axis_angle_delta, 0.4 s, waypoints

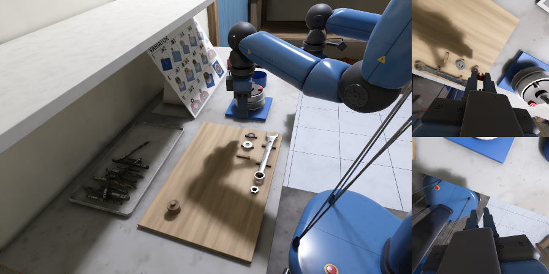R 342 -169 92, 0 0 -100, 68 -73 0, 16. L 465 94 103, 0 0 -100, 45 -89 -1, 17. Base. Camera 164 693 544, 47 -62 -62, -84 -54 -9

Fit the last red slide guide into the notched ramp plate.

right position: 0.0 0.0 0.0
left position: 4.5 -9.2 1.9; rotation: -0.01 0.00 1.00 29.4; gripper: 1.0
base: 0.0 0.0 0.0
